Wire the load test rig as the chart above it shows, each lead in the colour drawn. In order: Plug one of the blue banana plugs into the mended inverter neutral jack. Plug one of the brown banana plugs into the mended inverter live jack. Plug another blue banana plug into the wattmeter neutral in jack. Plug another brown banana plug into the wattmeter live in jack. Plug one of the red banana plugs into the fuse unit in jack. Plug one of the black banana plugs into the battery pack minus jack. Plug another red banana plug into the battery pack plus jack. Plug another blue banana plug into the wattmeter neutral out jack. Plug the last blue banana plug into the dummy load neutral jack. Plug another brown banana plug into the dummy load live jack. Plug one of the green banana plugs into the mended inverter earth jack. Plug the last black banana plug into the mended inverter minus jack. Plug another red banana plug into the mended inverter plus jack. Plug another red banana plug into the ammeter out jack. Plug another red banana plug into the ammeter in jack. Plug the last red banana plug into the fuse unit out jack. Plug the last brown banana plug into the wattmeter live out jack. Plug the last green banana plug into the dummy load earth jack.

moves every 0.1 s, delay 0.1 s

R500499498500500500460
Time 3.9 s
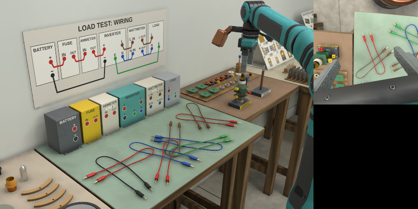C525 R596619598500600500456500410110

R492504496501500502460
R478513492502499504460
R461523486503498507460
R445533481505497509469
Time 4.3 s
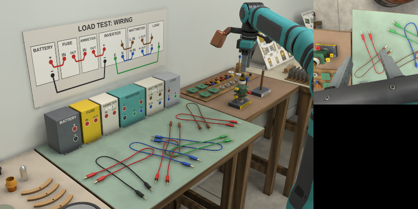C525 R593621597498600501456500410045

R435540478505497511500
R429543476506497512500
R427545476506497513500
R426545475506497513500
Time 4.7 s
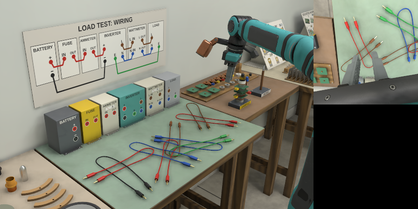C525 R574633591488599506459500409024

R426545475506497514500
R426545475505497514500
R426545475505497514500
R427545475505497514500
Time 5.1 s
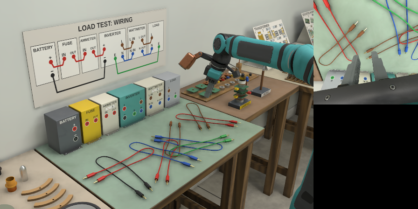C525 R551648584475596511462500408024

R426546475505497514500
R426545475505497514500
R427545476505497514500
R427545476505497514500
